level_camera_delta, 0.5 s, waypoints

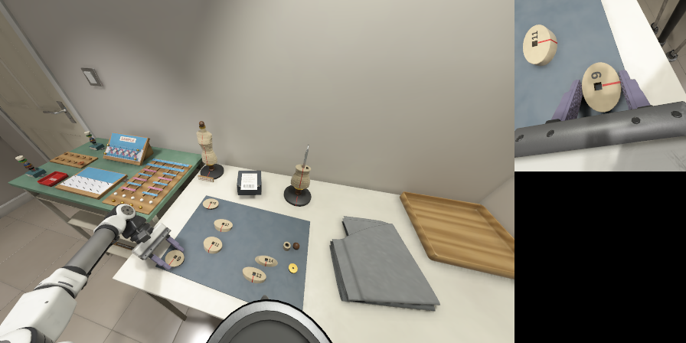R -296 628 269, 65 71 -27, -39 0 -92, 55. Base. Head 9 40. Camera 651, 0 65 76, 100 0 0

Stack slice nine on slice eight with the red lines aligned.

R501486501500498500488 B500500500
